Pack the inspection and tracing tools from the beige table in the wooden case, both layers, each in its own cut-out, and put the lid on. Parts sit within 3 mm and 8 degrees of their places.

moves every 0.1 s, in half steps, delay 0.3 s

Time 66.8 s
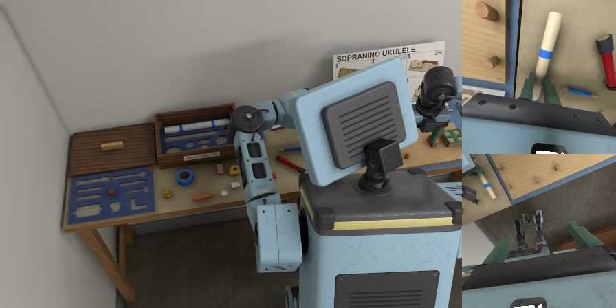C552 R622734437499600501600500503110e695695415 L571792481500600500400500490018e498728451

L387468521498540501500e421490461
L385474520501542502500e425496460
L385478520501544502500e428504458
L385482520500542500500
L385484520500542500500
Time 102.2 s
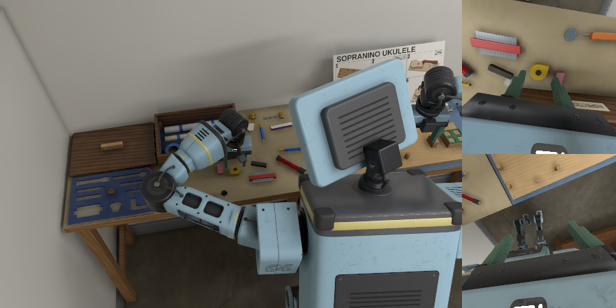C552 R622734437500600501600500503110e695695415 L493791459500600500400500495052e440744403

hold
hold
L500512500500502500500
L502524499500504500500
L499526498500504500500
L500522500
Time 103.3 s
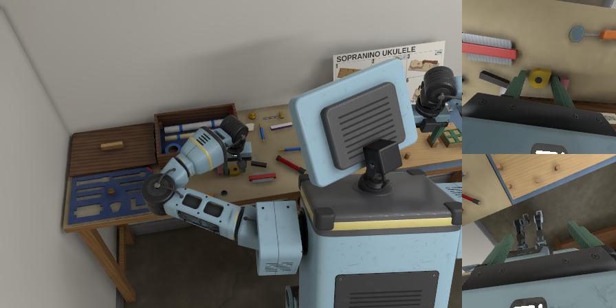C552 R622734437500600501600500503110e695695415 L493798459500600500400500497044e440746403

hold
L500492500500500500495
L500480500
L499458503
L497436508
L491418521500498500500e509472516
L486412538500496500500e515466526
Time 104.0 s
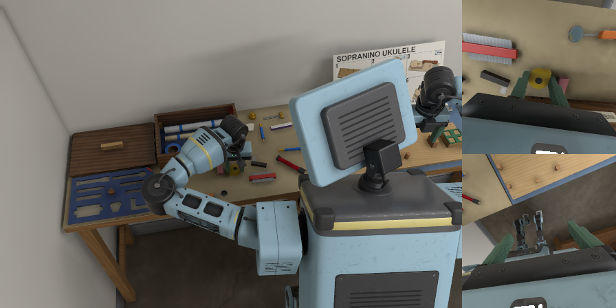C552 R622734437500600501600500503110e695695415 L493795459500600500400500497039e440745403

L479428565500494500500e521472539
L473456585500492500500e527482549
L467486598500490500500e531490554
L465516603501488502500e534500555
L471548590501490502500e531508548
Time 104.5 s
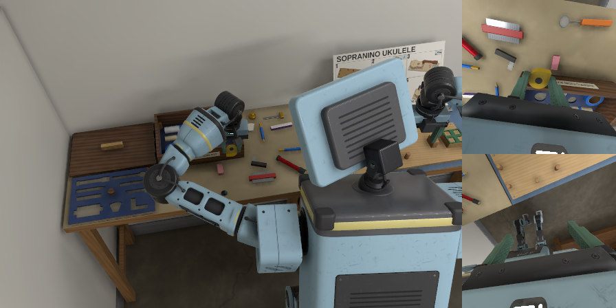C552 R622734437500600501600500503110e695695415 L489774471501600500400501494039e445738412

L477568570501492502500
L485572543
L493564520
L497548508
L498528501
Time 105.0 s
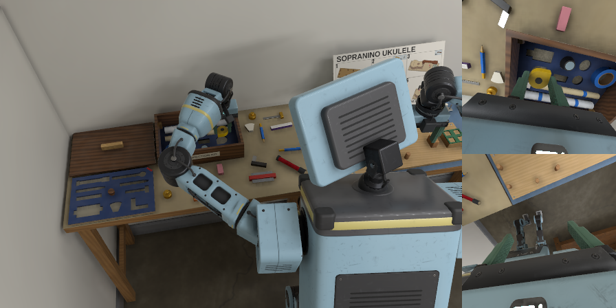C552 R622734437500600501600500503110e695695415 L481784493500600498401500485039e452741424

L500516500
L500510500
L500506500
hold
hold
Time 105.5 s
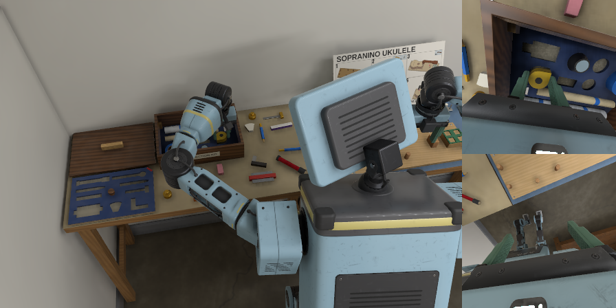C552 R622734437500600501600500503110e695695415 L480793495500600499401500485039e452744424

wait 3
L500502500502498499500
L500504500
L500508500500500500500
L500510500
L502508499
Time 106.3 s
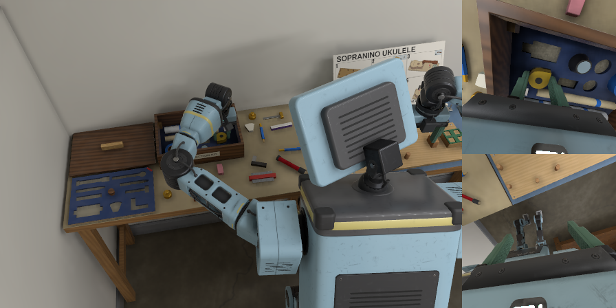C552 R622734437500600501600500503110e695695415 L480794495500600500401500484039e451744423

L502506499
L500504500
hold
L500502500
L500502500500500500510
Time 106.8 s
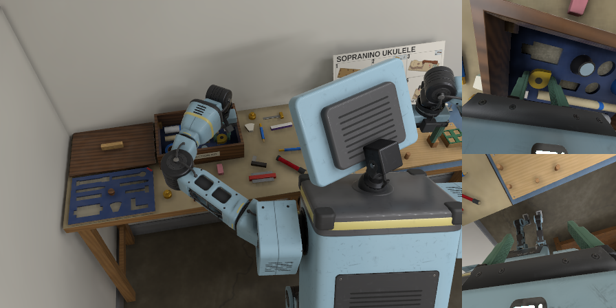C552 R622734437500600501600500503110e695695415 L480796495500600500401500485039e451745424

L500500500500500500504
hold
hold
hold
hold
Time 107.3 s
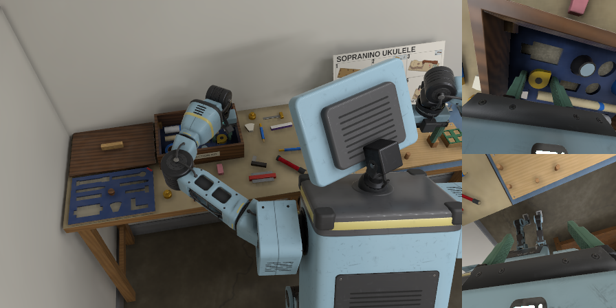C552 R622734437500600501600500503110e695695415 L480797495500600500401500484043e451745424

L500490500
L499476498
L500452489
L498432475
L496424443
L496430413500498500500
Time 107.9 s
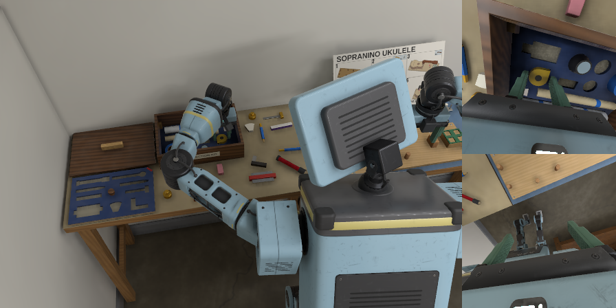C552 R622734437500600501600500503110e695695415 L480791494500600500401500485043e451743423

L495454396e458488426
L495484394497498499491
L495524411497498499500
L497554436
L500564463
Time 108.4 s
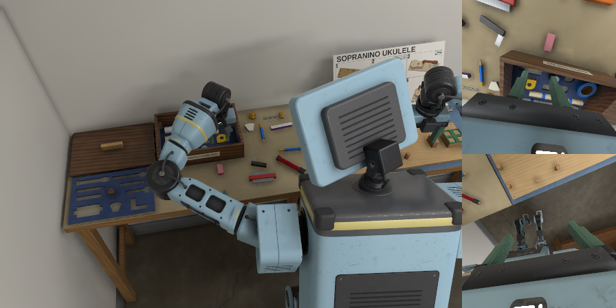C552 R622734437499600501600501503110e695695415 L479776471500600500401500483036e442740406

L499558483
L500542494
L499524498
L500510500
L500504500
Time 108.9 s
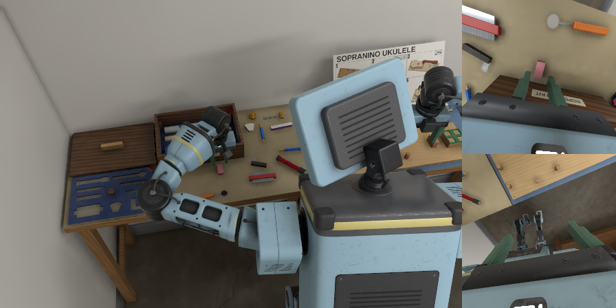C552 R622734437500600501600500503110e695695415 L479790462500600500402500483034e438745397

hold
hold
hold
L500512500
L500526500
L500528500
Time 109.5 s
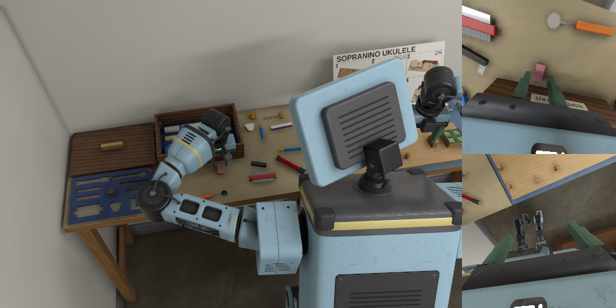C552 R622734437500600501600500503110e695695415 L479792462500600500401500483034e438745397

L499522498
L500514500
L500508500500500500481
L500504500
hold
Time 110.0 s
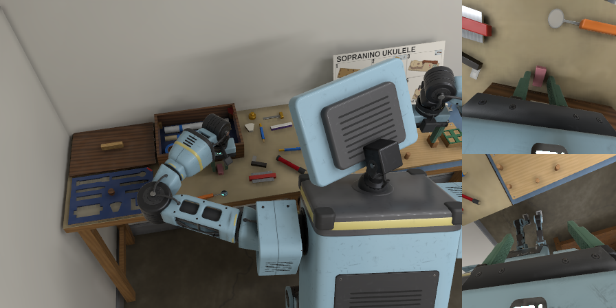C552 R622734437500600501600500503110e695695415 L479797461500600500401500483034e438747396

hold
hold
L500490500500500500495
L498474501
L497446503500504500500
Re498500501 L497422508500512500500e505476511
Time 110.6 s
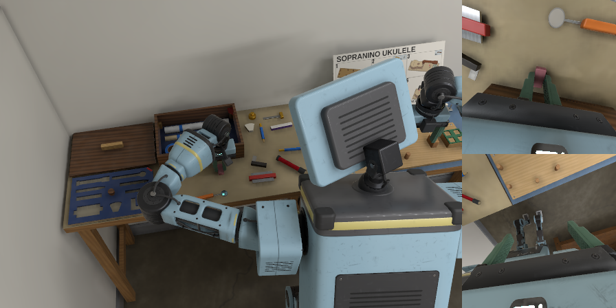C552 R622734437500600501600500503110e695695415 L479798461500600500401500483019e438746396

L492410518501528502500
L484412530501546502500
L479438543498562501500
L476472551498572501500
L473498555500576500500
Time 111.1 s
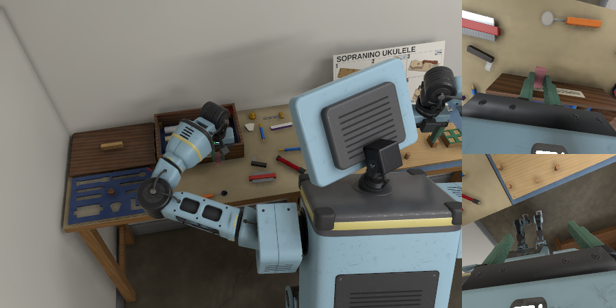C552 R622734437500600501600500503110e695695415 L477779465500600500400500499019e439741401

L473514555502576499500e514496529
L475526554502576499500
L475532554501576502500
L475542554501574502500
L476546551502572499500
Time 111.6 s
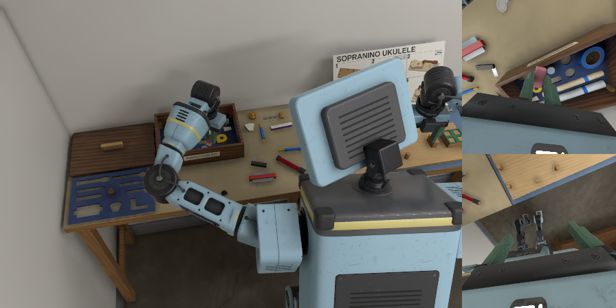C552 R622734437500600501600500503110e695695415 L470775479500600499422501563019e443740410

L479548543502562499500
L484548535501546502500
L491542521501528502500
L497530508502514499500
L499520503
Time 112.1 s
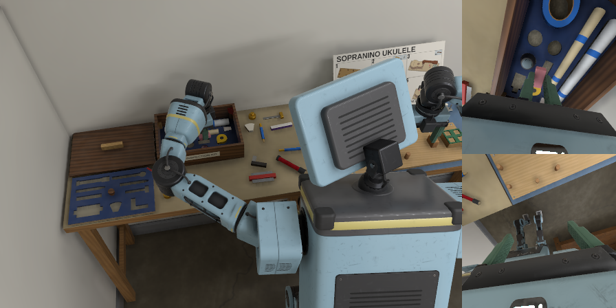C552 R622734437500600501600500503110e695695415 L464787492500600499475501597019e448744418

L498512501
L500506500
hold
hold
hold
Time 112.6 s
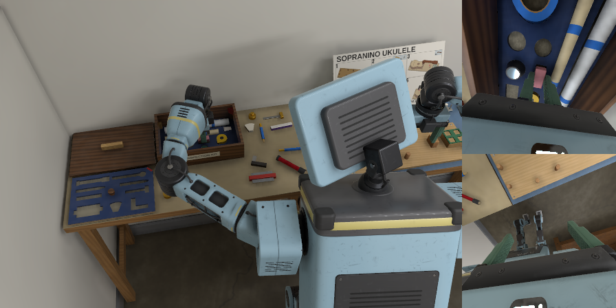C552 R622734437500600501600500503110e695695415 L463794494500600500485500599019e448746418

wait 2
L500500500500502500500
L500504500
L500508500
L500510500
L500508500
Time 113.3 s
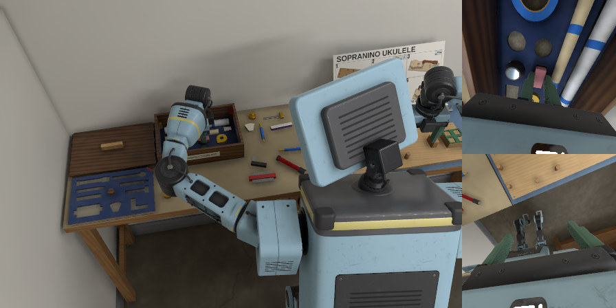C552 R622734437500600501600500503110e695695415 L463794494500600500485500599019e448746418

L500506500
L500504500
L500504500
hold
L500500500500500500510
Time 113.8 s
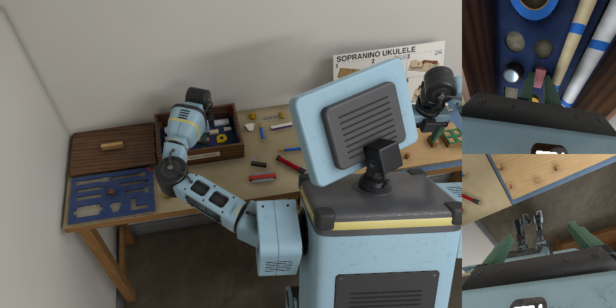C552 R622734437500600501600500503110e695695415 L463796494500600500485500599019e448746418

L500500500500500500504
hold
hold
hold
hold
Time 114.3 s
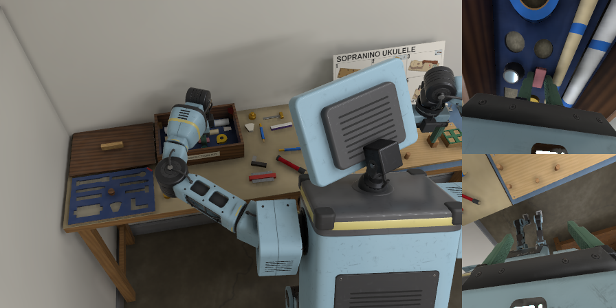C552 R622734437500600501600500503110e695695415 L463797494500600500485500599023e448747418

L500488500
L499474498e500484500
L494452490500494500500
L487432473498486501521
L474428448500474500500
L461436423500460500500
L453456407498452501500
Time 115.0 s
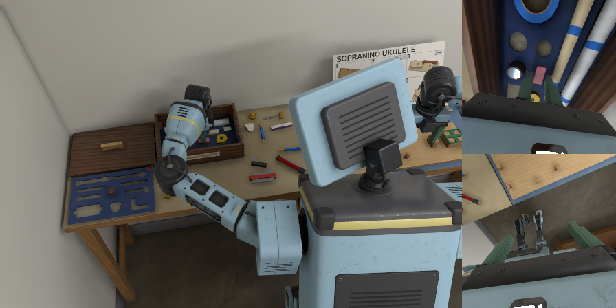C552 R622734437500600501600500503110e695695415 L462789492500600500482500598023e447743416

L448474402500448500500
L448492401500448500500
L447500399497446499500
L449510398497446499500
L449518400500448500500
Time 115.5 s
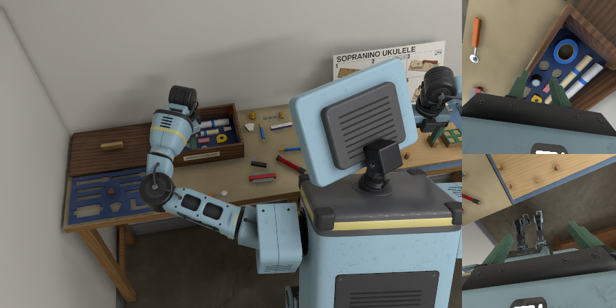C552 R622734437499600501600501503110e695695415 L450776470499600500444499583044e437743394

L452532405500450500500
Re500500500 L457544418497456499500e502522410
L470550443497470499500e503520436
L483550470500484500500
L493538488
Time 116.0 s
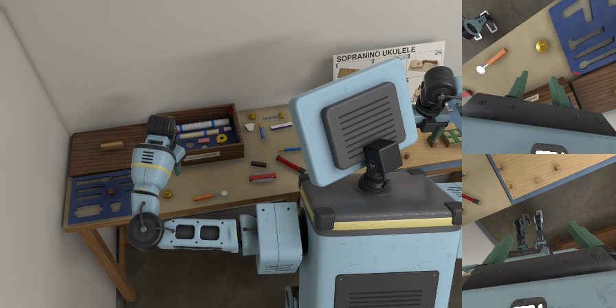C552 R622734437499600501600501503110e695695415 L437781442499600500411499546044e434748366

L498524496500498500500
hold
hold
hold
hold
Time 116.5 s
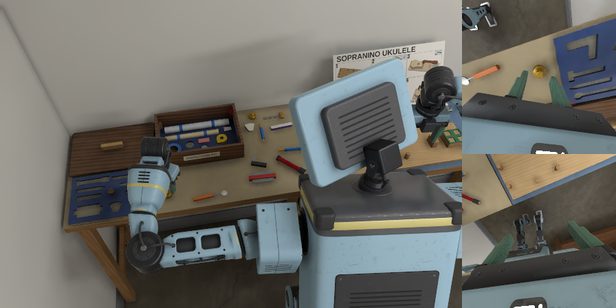C552 R622734437500600501600500503110e695695415 L434791436500600499407500536044e435750360

hold
L501514502
L499526503
L498528501
L498522501
L500514500
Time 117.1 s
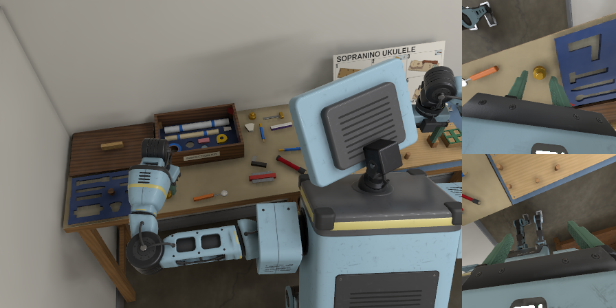C552 R622734437500600501600500503110e695695415 L434794436500600499407500536044e435750360

L500508500500500500480
hold
hold
hold
hold
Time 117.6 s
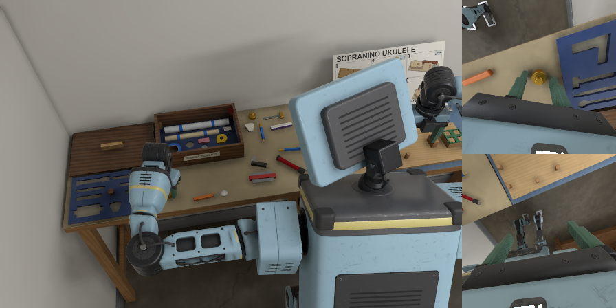C552 R622734437500600501600500503110e695695415 L433798436500600499407500536030e435750360

L501490502
L502478506
L511462521
L520446542
L530436566
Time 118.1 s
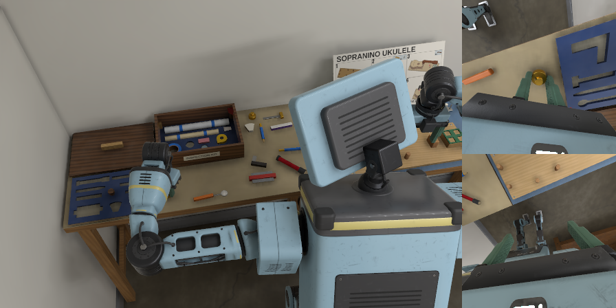C552 R622734437500600501600500503110e695695415 L434795437500600500407500536029e435749360

L537432582
L540432592
Re502500499 L542438595e515470609
L541460593
L538488586
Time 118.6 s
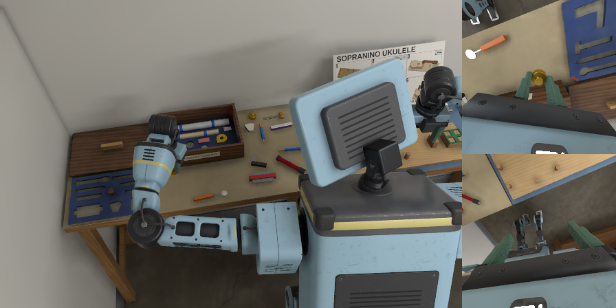C552 R622734437500600501600500503110e695695415 L442778456500600499407500536029e435745382

L532532571
L522564552
L512576530
L505570513
L502552504
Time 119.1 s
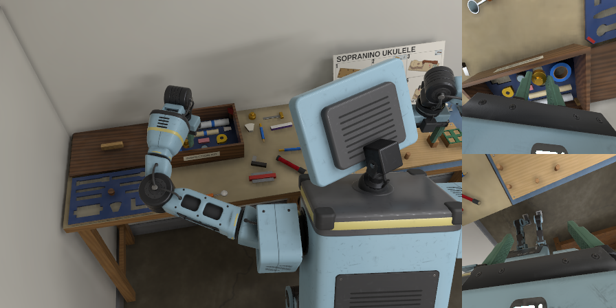C552 R622734437500600501600500503110e695695415 L451780477500600499407500536029e440742403

L500532500
L500518500
L500510500
L500504500
hold
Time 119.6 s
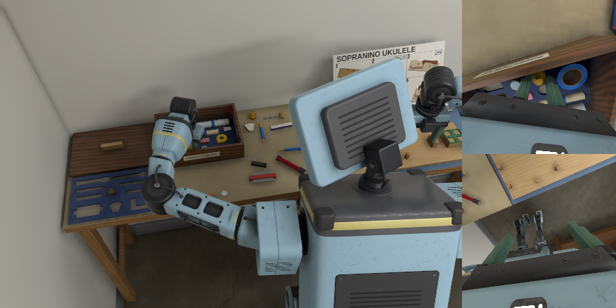C552 R622734437500600501600500503110e695695415 L452793479500600499407500536029e440746403

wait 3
L500500500
hold
L500504500
L500508500
L500510500
L500508500
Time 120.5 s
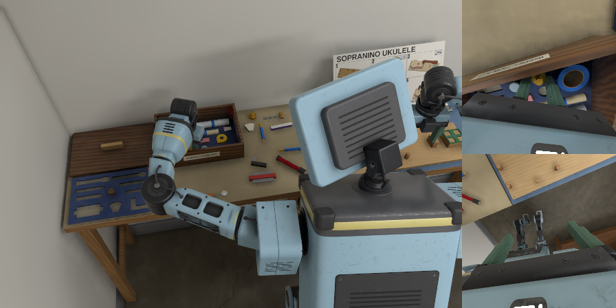C552 R622734437500600501600500503110e695695415 L452794479500600500407500536029e440746403

L500506500
L500504500
hold
hold
L500502500500500500510
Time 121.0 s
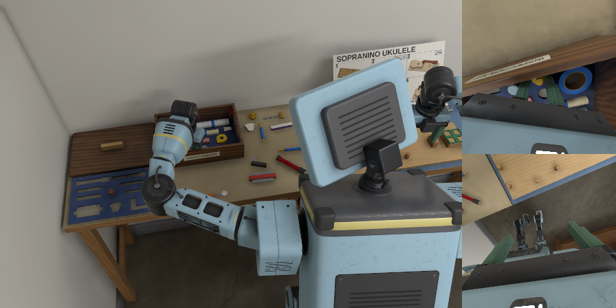C552 R622734437500600501600500503110e695695415 L452796479500600500407500536029e440746403

L500502500500500500504
hold
hold
hold
hold
L500490500
